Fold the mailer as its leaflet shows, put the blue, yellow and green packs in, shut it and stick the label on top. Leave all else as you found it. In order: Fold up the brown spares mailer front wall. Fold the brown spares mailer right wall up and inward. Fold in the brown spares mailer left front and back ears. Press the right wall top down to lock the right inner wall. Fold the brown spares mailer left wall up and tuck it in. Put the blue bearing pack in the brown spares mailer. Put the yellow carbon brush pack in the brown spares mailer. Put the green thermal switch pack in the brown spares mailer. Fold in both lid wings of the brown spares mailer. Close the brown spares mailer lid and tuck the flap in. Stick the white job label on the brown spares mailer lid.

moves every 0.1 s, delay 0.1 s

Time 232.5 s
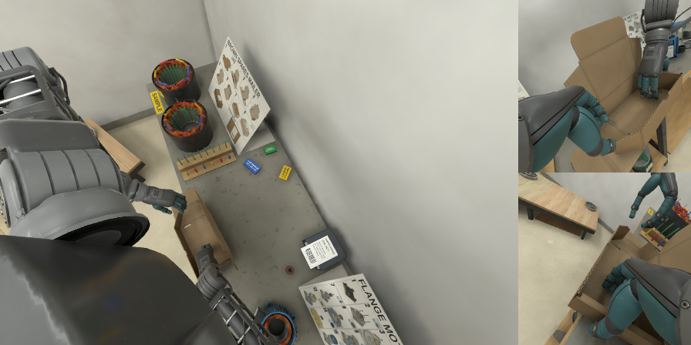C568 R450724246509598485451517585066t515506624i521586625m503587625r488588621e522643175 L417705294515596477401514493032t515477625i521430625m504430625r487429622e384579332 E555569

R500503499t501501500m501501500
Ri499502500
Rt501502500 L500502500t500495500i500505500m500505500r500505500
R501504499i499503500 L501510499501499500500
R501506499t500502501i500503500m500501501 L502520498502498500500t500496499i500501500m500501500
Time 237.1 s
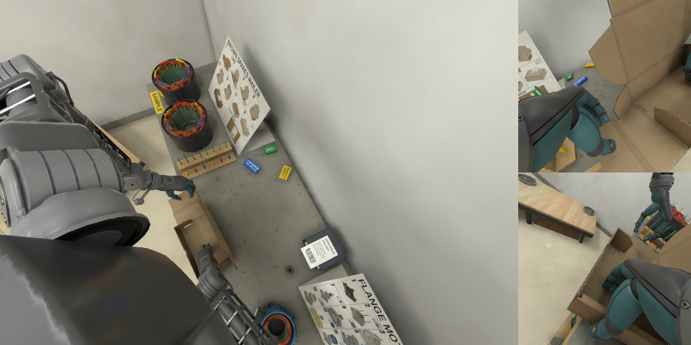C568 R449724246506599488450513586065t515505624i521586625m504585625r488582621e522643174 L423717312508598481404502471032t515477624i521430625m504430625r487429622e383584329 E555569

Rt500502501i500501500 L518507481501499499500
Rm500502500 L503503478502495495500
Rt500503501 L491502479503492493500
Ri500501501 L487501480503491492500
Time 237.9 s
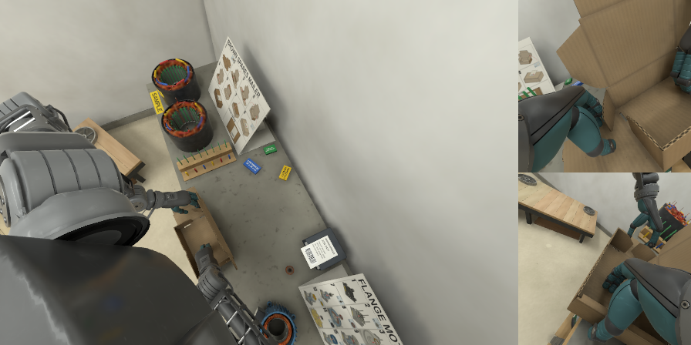C568 R449724246506599487450514586069t515502624i520586625m504585625r488582621e522643174 L427722298521597485409514462032t515477624i521429625m504430625r487429622e377595317 E555569

Rt501511500m500499500 L513499474499502495500
Rt500506501i500499501m500500501 L519498478501503495500
Rt500504501i500500501 L521498483502503495500
Rt500503501m500501501 L522500490502502494500
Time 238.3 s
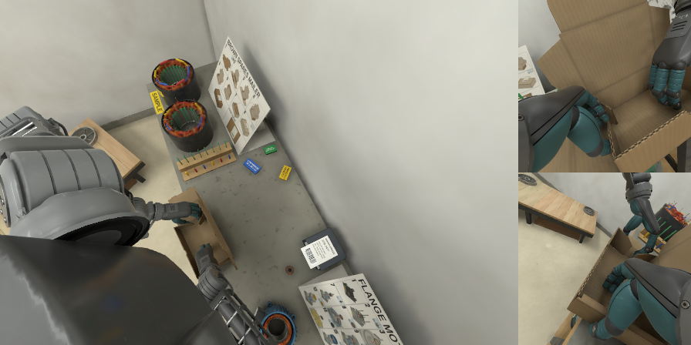C568 R449724246506599488450513586065t515506624i521586625m504585625r488582621e522643174 L431722287528595484409521464032t515477624i521430625m504430625r487429622e376599312 E555569

Rt500503500i500501500 L515499497502501497500
L502495499500502505500
Rt500503500 L490488501499503512500
Rt500502501i500502501 L486481503498506515500
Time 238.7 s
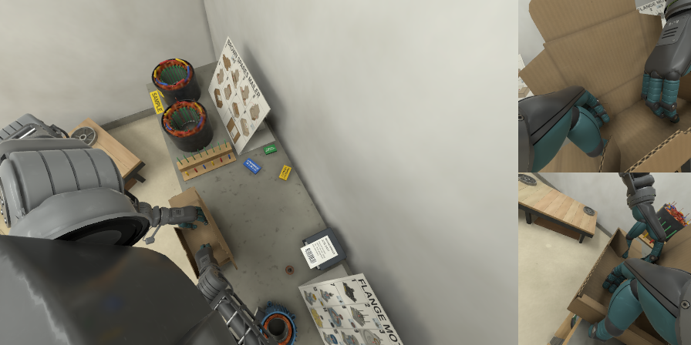C568 R449724246506599488450513586067t515504624i520586625m504585625r488582621e522643174 L437721284530594485409523466032t515477624i522430625m504430625r487429622e375600310 E555569

L487475504498509515500m500499500e506464533
L490471505498511514500e518463543
L488472512498514510500t500505500i499495500m500493500r500495500e526462546
Rt501506500i501501500 L481477527499520504500m500494500
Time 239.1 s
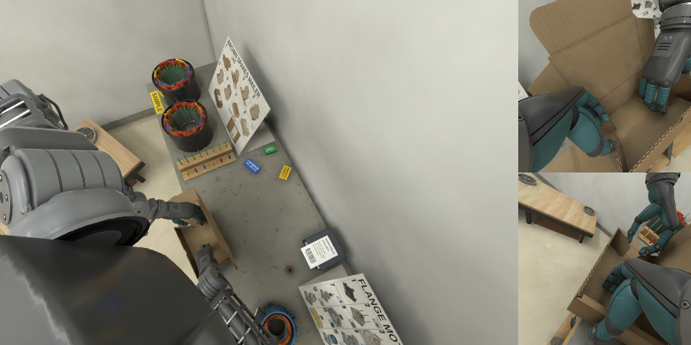C568 R449724246506599488450513586069t515502624i520586625m504585625r488582621e522643174 L431712285508598481403503477032t515477624i522430625m504430625r487429622e378587323 E555569

Rt501507500 L473485538502523497500m500496500
L466492539504522490500
Rt500505501 L460498532504520484500
Rt500503501 L456503527505517480500
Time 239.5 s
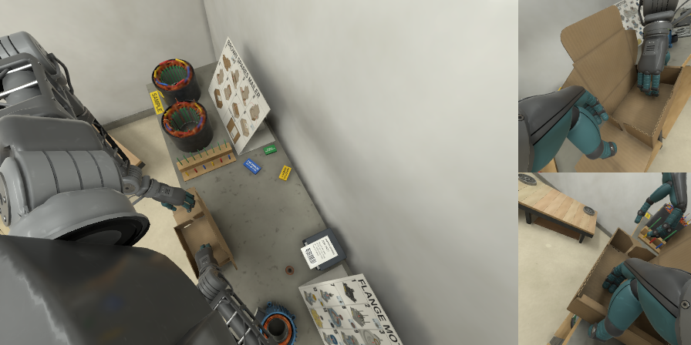C568 R449724246506599488450513586066t515504624i521586625m504585625r488582621e522643174 L421704298504598482400505506042t515481624i521425625m504424625r487424622e387574335 E555569

L458509521505516477500
Rt500503501i500502501 L461518513503516478500
L468525506502516480500
L475528499501514484500
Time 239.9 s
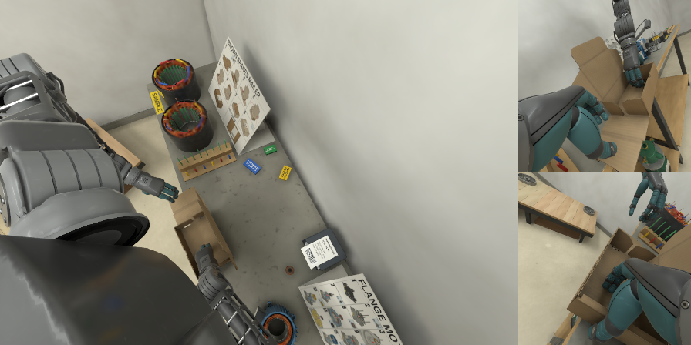C568 R449724247506599488450514586068t515502624i521586625m504585625r488582621e522643174 L405707308530594483411534530042t515482624i521425625m504424625r487424622e382584328 E555569

Rt500506500i500501500 L484524496500511490500
Rt500509500i500499500m500500501 L492514498500506496500
Rt500510500 L497504501
Rt500506501
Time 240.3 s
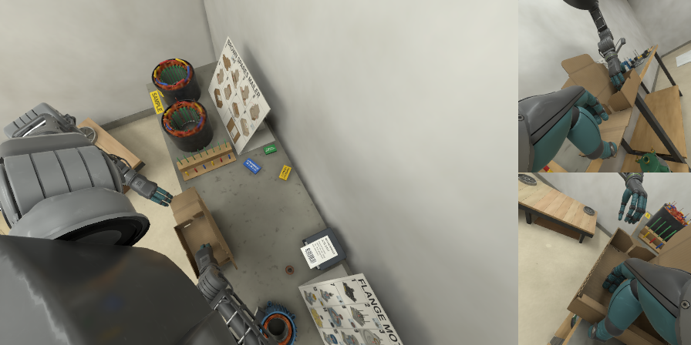C568 R449724247506599488450514586067t515504624i521586625m504585625r488582621e522643174 L399716307542588477423548543042t515482624i521425625m504424625r487424622e381602316 E555569

Rt500504501i500500501m500501501
Rt500502501i500501501 L500504501t500503500i500497500m500498500r500497500
L501515501
Ri500502500 L502525500m500498500
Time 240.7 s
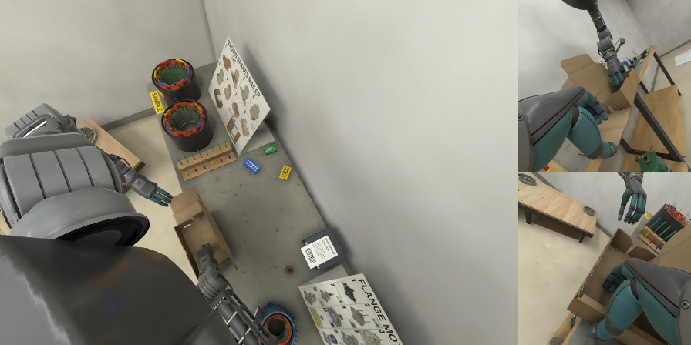C568 R449724247506599488450513586067t515503624i521586625m504585625r488582621e522643174 L398717307541588477423547543043t515482624i521425625m504424625r487424622e381602316 E555569

Rt500504500m500502500 L503529499
L506524499500501500500
L514514499
L519505499
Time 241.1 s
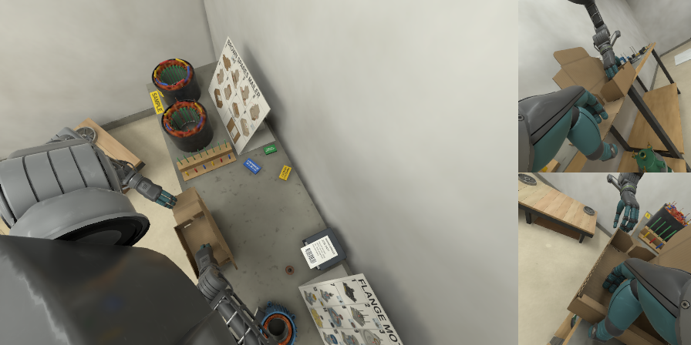C568 R449724246506599488450513586068t515503624i520586625m504585624r488582621e522643174 L400727307542588477423547543047t514484624i521422625m504422625r487421622e387616309 E555569

Rt500502501 L518500499
L513498499
L506495500
L503491500t500499500
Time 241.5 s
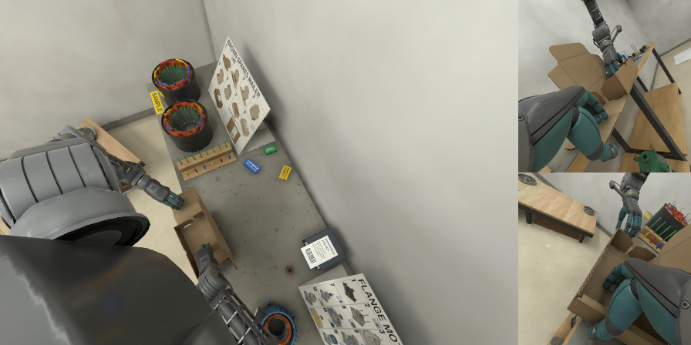C568 R449724246506599488450514586069t514502624i520586625m504585624r488582621e522643174 L406728306541588477423547544049t515486624i521422625m504422625r487421622e387614311 E555569

Rt501506501i501501501m500501501 L502485501
Rt501508501i501500501 L503479501t500497500
L505470499t499496500
Rm500500501 L507462495
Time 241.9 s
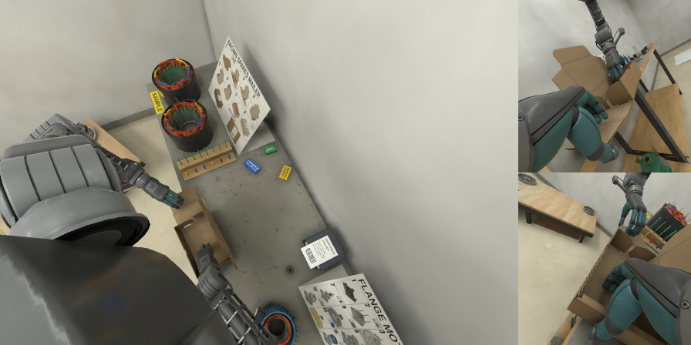C568 R449724246506599488450514586069t515502624i521586625m504585625r488582621e522643174 L407722306541588477423547544050t516487624i521422625m504422625r487421622e384607315 E555569

Rt500507500 L508458489t500497500
L511458483t500497500
Rt500505500 L515461476
Ri500501501m500501501 L518466472
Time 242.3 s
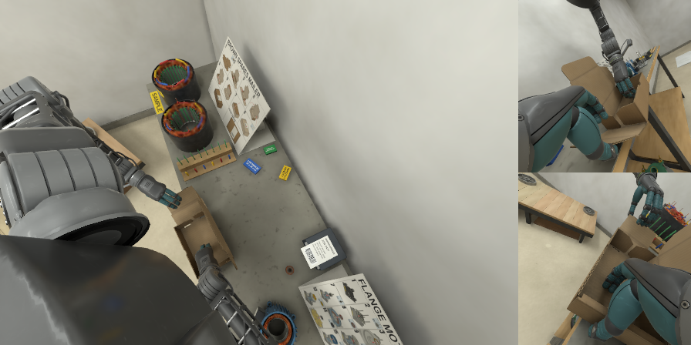C568 R449724246506599488450513586066t515504624i521586625m504585625r488582621e522643174 L411706302541588477423547544047t515484624i521422625m504422625r487421622e381588325 E555569

Rt500503501 L520473466
Rt500502501 L522480463
Ri500502500m500502500 L524489461
L523496462t501499500
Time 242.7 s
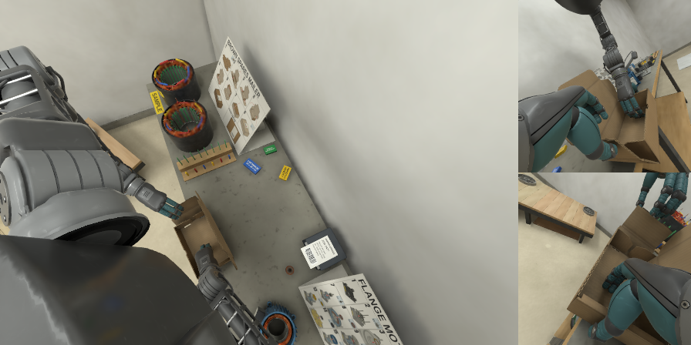C568 R449724247506599488450513586068t515503624i521586625m504585625r488582621e522643174 L419695289541588477423547544047t514484625i521422625m504422625r487421622e384578331 E555569

Rt500505500i500501500 L520501468
Rt500506501m500501501 L512502481t501497500i500501500r500506500
L498500503t501491499i500504500m500502500
L486498523i500505500r500502500
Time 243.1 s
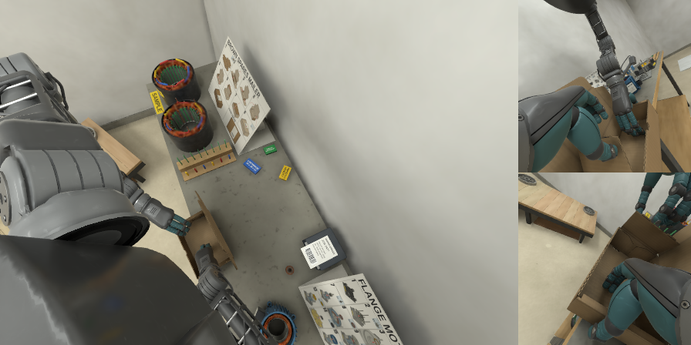C568 R449724246506599488450513586068t515503624i521586625m504585625r488582621e522643174 L427695276541588477423547544048t514485625i521422625m504422625r487423622e382581329 E555569

L476501538t501489498i500505499m500503499
Rt501507501i500499501 L472506544t500503500i500499500m500501500
Rt501509501m500500501 L469509545501502501500t500506501m500501500
Rt501510500 L468507542502506503500t500508501
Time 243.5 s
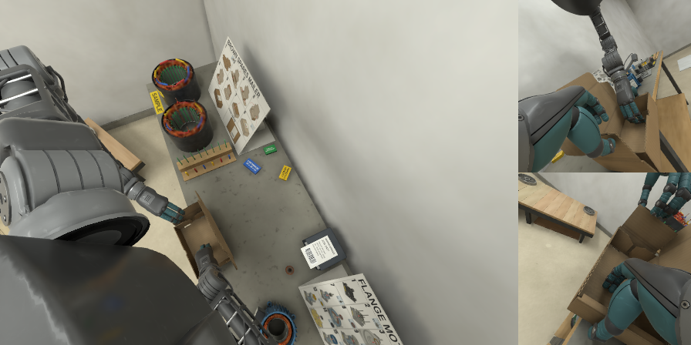C568 R449724246506599488450513586069t515502624i521586625m504585625r488582621e522643174 L419695289541588477424547544035t515476623i521427625m504424625r487425622e384578331 E555569

Rt501510500i500498500m500499500 L465499540503510504500t500502500
L464492537504512505500
Rt500504500i500499500 L466489532504511505500
Rt500503501i500500501m500500501 L475491523503509504500t500499500
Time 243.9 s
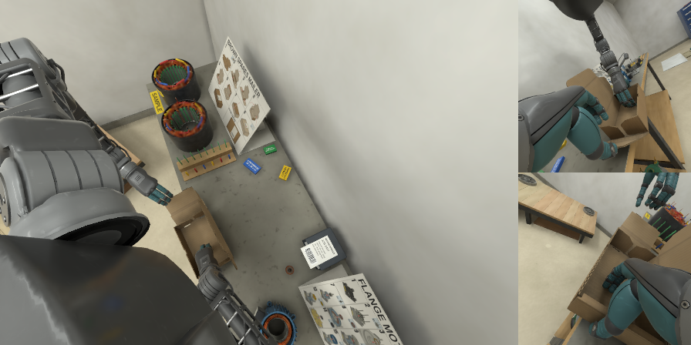C568 R449724246506599488450513586065t515506624i521586625m504586625r488582621e522643174 L405695306534591476427542554043t515482624i521425625m504425625r487425622e386575334 E555569

Rt500502501m500501501 L487496512
Rt500502501i500501501 L496499504
Rt500503500 L500500500500500501500
Rt500503500 L500500500
